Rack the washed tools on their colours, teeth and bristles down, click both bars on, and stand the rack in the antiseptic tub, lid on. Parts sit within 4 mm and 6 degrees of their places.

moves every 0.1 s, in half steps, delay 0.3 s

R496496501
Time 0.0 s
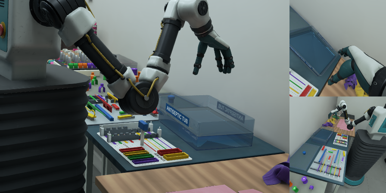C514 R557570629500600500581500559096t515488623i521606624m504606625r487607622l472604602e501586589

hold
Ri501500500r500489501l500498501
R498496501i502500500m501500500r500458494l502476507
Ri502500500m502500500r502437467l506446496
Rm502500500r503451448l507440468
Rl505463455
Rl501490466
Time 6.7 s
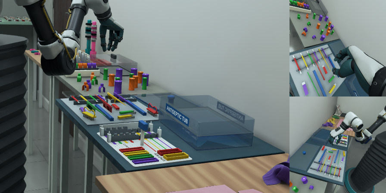C514 R469576731499600498558502581019t515529625i524563626m506563626r490540566l478539560e430576656

R499558493500522500500t500508498i499496498m500496498r500500498l501500498
R502556493500520500500t500501500i500501500m501500500r499500500l501500500
R501558494500520500500m500501501r500500501
R501558494499520498500r500500501l500500501
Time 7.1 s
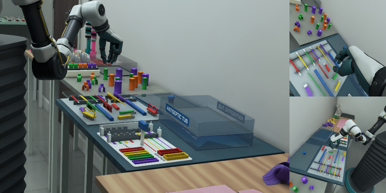C514 R470588730498600499570502572009t515534624i523558625m506559625r490540566l479539559e424579651

R499558493500520500500
R499556493498520501500
R501556492498520501500
R501556494500520500500
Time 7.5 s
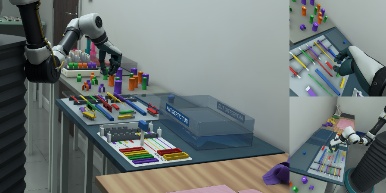C514 R470598729498600498578503563012t515534624i524561626m506560625r490540566l479539560e420581649

R501558494500520500500
R501550494500518500500
R501544494500516500500
R499534496500512500500
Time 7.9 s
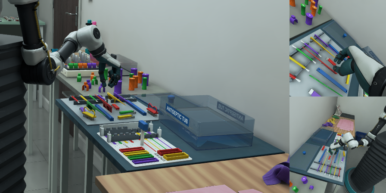C514 R471612727497600498587504550012t515533624i524561626m506560626r490540566l479539560e416582646

R499526498500508500500
R499516498500506500500
R499510498
R499504498
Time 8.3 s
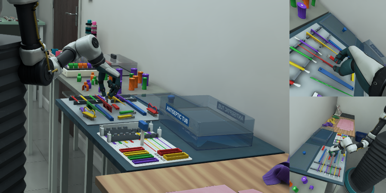C514 R471620727496600499591504542012t515533624i524561626m506560626r490540566l479539560e415582646

hold
hold
hold
hold
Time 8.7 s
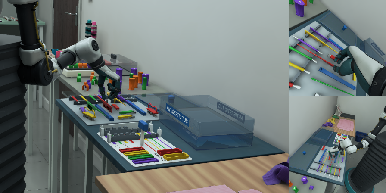C514 R471622726496600498591504541012t515533624i524561626m506560626r490540566l479539560e415582646

hold
R496494501
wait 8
R497502500500500497500t500498500i500501500m500502500
R497508500502500496500
R494518499502500496500
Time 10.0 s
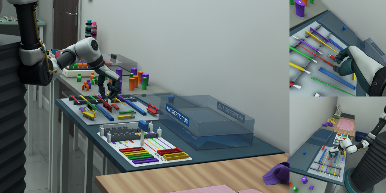C514 R471621726496600498591504541012t515533624i524561626m506560626r490540566l479539560e415582646

R494520499502498496500
R496518501502498496500
R497512500
R500508500
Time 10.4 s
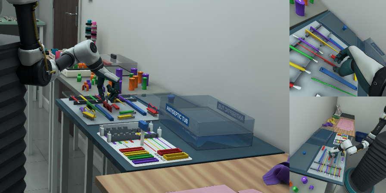C514 R470624727499600499591502541015t515532624i524561626m506562626r490540566l479539560e413583645

R500504500
hold
hold
hold
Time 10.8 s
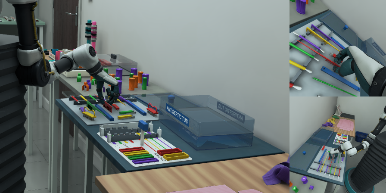C514 R470627727499600500591501542015t515532624i524562626m506562626r490540566l479539560e413583644

R497498500t500505500i500494500m500495500
R497500500
Rt500505500i500494500m500494500
Rt500505500i500494500m500494500
Rt500504500i500494500m500494500
R497494500t500501499i500498499m500499499
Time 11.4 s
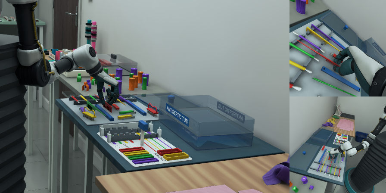C514 R470627727500600500591500542006t515536624i524556626m506558626r490540566l479539560e413583644

R497484500t500506498i499497498m500499498r500500499l500500499
R499472498t501511496i498496497m500497497r500500497l500500497
R505462491501486502500t502513495i499498498m500495497l501500497
R510458478501470504500t502512496r500500497
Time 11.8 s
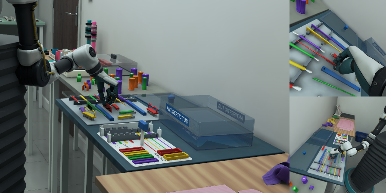C514 R470627727500600500591500542001t515536625i524552626m506554626r490540566l479539560e413583644

R516464463499448506500i499494498m499494498r500500497l501501497
R521468454501434507500i499492498r500500497
R523474450501428507500r500500497l500500498
R523476450499426506500i498493497r500500497l500500498
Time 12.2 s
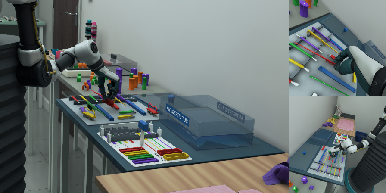C514 R471621725498600500587501550000t515539624i524554626m507554625r490540563l479539557e415583641

R521478451498426504500
R521480451498426504500
R523480450498426504500r500501498l500501498
R524482448498426504500
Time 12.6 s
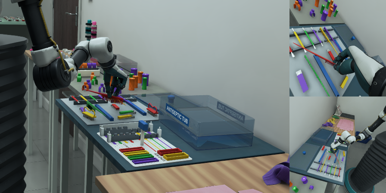C514 R476616714495600498549505587000t515538624i524552626m506554625r490540559l479540553e442576618

R524482448498426504500
R526484447498426504500i499494498r499501499l500501499
R526484447498426504500
R528486446498426501500
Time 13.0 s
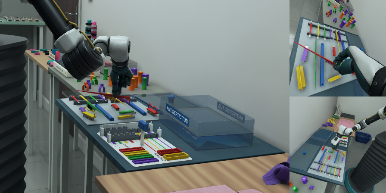C514 R480613705495600494506507600000t515538624i524552626m506554625r490541557l479541552e461561607

R526484444498426501500t502512496r500502499
R527486441498428501500
R527486441501428502500
R527488438500426500500
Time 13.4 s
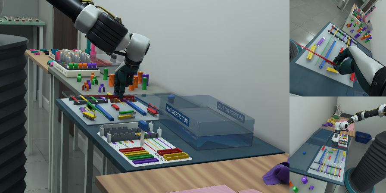C514 R486611694497599490457508590000t515538624i524552626m506554625r490541556l478542551e476540604

R526488434500426500500
R526490431500426500500
R526492429501426502500
R527496426501426502500
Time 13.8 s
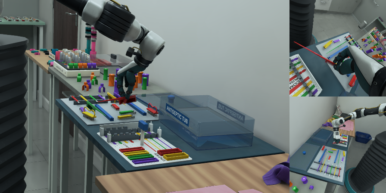C514 R491608682502600491419507558000t515539624i524552626m506554625r490543556l478542551e480533607

R527500420500426503500
R524506417501428504500
R520518418502434506500
R517532423502446506500
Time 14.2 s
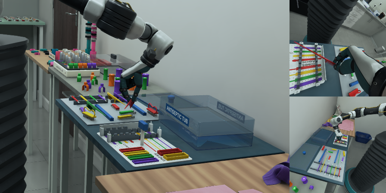C514 R497608666506600495400506504000t515539624i524552626m506554625r490543556l478542551e481531607

R511544441502462506500
R506548461502478506500
R500540482501490504500
R498528494
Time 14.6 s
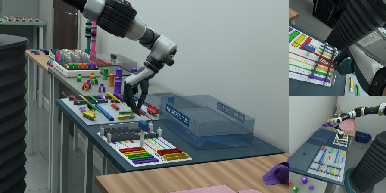C514 R501612651503600499407502463000t515539624i524552626m506554625r490543556l478542551e480533605

R497512500
hold
hold
R498496501
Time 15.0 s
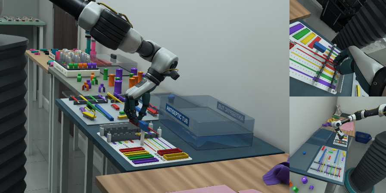C514 R502620647500600500410500457000t515539624i524552626m506554625r490543556l478542551e477540606

Ri498493497
hold
hold
hold
hold
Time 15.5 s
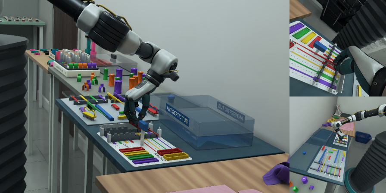C514 R502621647500600500410500457000t515539624i524552626m506554625r490543556l478542551e476541606

hold
R500500500498502504500
R502506499496504508500
R503516500496508514500
R501522502494508515500
R500522503495504512500
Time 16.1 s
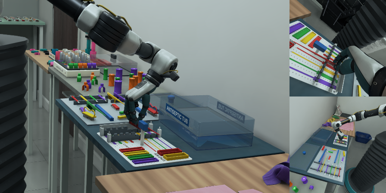C514 R502621647499600500410499457000t515539624i524552625m506554625r490543556l478542551e476542607

R497516503496498508500
R496510501498492504500
R497506500500492500500
R497502500
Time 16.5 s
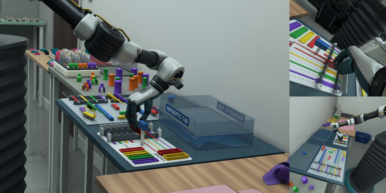C514 R502626647489599496408488462000t515539624i524552625m506554625r490543556l478542551e472552617

R499500498499498498500
R497498500
hold
hold
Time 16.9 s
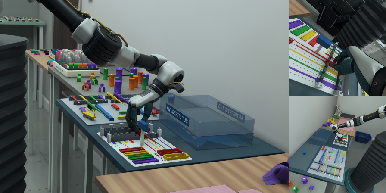C514 R502627647488599496410487458000t515539624i524552626m506553625r490543556l478542551e470554619

hold
hold
R497496503
R495496504
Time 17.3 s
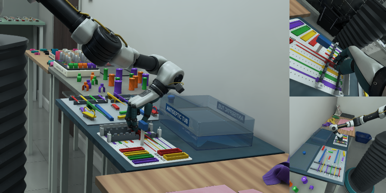C514 R502628647488599495410487458000t515539624i524552626m506553625r490543556l478542551e470554619

hold
hold
hold
R497498500t501506499i499496499m500497499
Rt501500500i500499500m500499500
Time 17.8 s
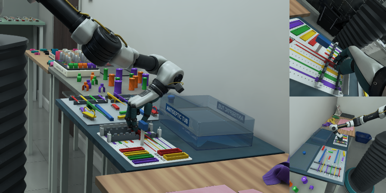C514 R502628648488599495410487458000t515539624i524552626m506553625r490543556l478542551e470554619

Rt500498500i500502500m500502500
R497494503t500496500i500504500m500504500
R496484501
R497472503502502499500t500498500i500505500m500504500r500499501l500500501
R494466508500516497500t500501500r500498504l500499504
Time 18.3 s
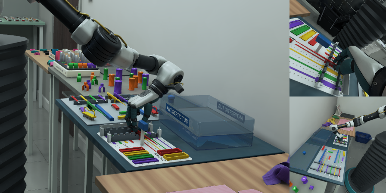C514 R502628648488599495410487458003t516536624i525554626m506555626r490543556l478542551e470554619

R490468522501534494500t500501500i499502500l501497504
R483472533502552493500r500499506l500499504
R479474541502562490500r500499505l500500502
R478476545499568490500r500499504l500500502
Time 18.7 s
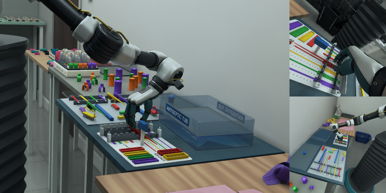C514 R502624649489599496409488461010t515534624i525559626m506559626r490542557l478541552e472551616

R476480546499568490500t500499500r500500502
R479486541501560492500r500500502l500500502
R481492534502548493500r500500502l501500502
R486498524501534494500
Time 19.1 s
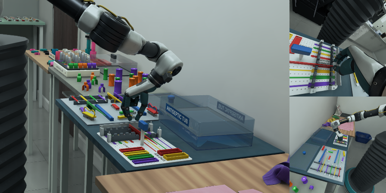C514 R498619657495600499400495505009t515535624i524559626m506559626r490540564l478540556e478536606

R492502515500522497500
R496502508l500500501
R498500504500504500500
hold
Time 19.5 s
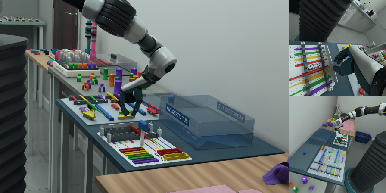C514 R495619663500600500406500534010t515534625i524559626m506559626r490540566l479540558e481529603

R497496500
hold
hold
B502501497
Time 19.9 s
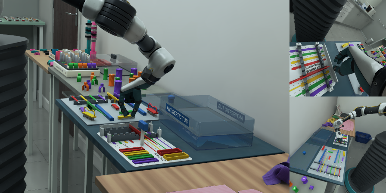C514 R495619664500600500407500537010t515534625i524559626m506559626r490540566l478540559e481529603

B507506487
R498496501 B515512472
B523517457
B530522445
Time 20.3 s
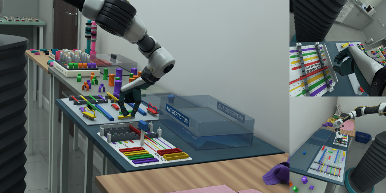C514 R495619663500600500407500537010t515534625i524559626m506559626r490540566l478540559e480529603

B535526435
B540529428
B542529423
B542529423
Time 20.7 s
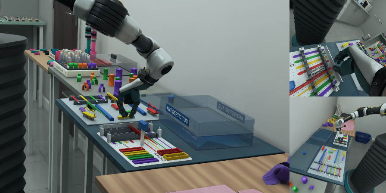C514 R493619658500600500413500549010t515534625i524559626m506559626r490540566l478540559e468529599

B541528425
B537526432
B532523441
B525519453
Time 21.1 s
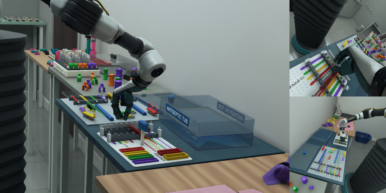C514 R488619649500600500426500567010t515534625i524559626m506559626r490540566l478540559e451529597

B519514465
B511508480
hold
hold
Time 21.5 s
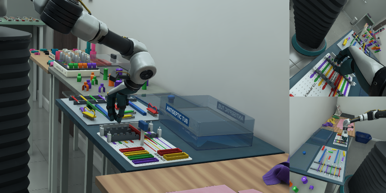C514 R484619645500600500436500577010t515534625i524559626m506559626r490540566l478540559e442529598

hold
hold
hold
hold
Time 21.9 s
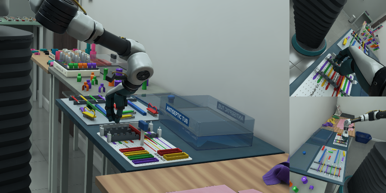C514 R483619643500600500439500579010t515534625i524559626m506559626r490540566l478540559e439529598

hold
hold
hold
R501492510500506500500t500494500i500506500m500506500
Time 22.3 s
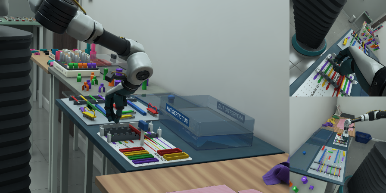C514 R483619643500600500439500579010t515534625i524559626m506559626r490540566l478540559e439529598

R504488520498514501500
R510490536498528501500
R514496551498540501500
R517502564498554501500
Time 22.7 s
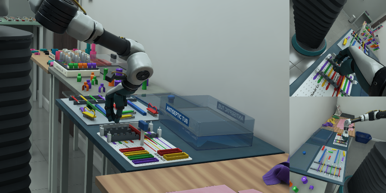C514 R483619644500600500441500581016t515531625i524562626m506563626r490540566l478540559e439528598

R519504573498566501500
R518506574498570501500
R513508572498572501500
R511506569500570500500
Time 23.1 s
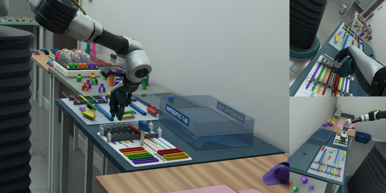C514 R486618652498600499463500593022t515528624i524565626m506565626r490540566l478540559e439530598

R510504565502570499500
R510504562502568499500
R509504560499568498500
R508504559499570498500
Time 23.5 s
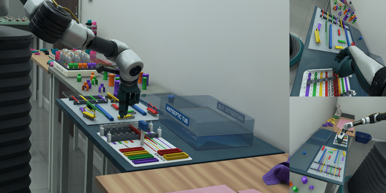C514 R489620666496600499510501599022t515528624i524565626m506565626r490540566l478540559e434537599

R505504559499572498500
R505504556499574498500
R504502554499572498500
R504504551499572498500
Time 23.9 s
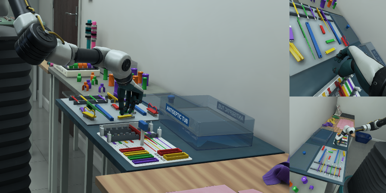C514 R491621679496600502559501581022t515528624i524565626m506565626r490540566l478540559e419561609

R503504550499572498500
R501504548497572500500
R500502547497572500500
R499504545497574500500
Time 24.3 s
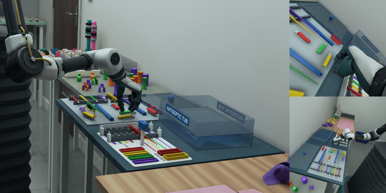C514 R493622690498600504590501543022t515528624i524565626m506565626r490540566l478540559e407578632

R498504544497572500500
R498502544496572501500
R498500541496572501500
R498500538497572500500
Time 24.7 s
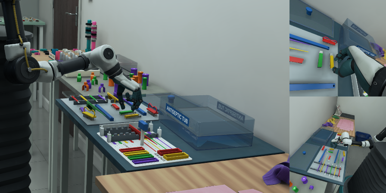C514 R493623698499600504600501501022t515528624i524565626m506565626r490540566l478540559e402583652

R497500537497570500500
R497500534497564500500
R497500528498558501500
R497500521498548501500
